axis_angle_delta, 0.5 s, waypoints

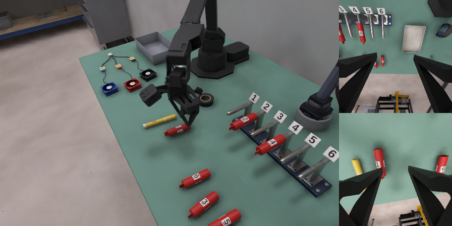R 391 -156 91, 1 7 -100, 10 99 7, 46. L 278 205 302, 1 2 -100, 2 100 2, 66. Camera 620 271 566, -29 -68 -68, -88 47 -9

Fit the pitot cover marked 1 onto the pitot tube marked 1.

right position: 2.8 -4.5 -3.3; rotation: -0.89 0.32 -0.31 4.6
left position: 0.0 0.0 0.0
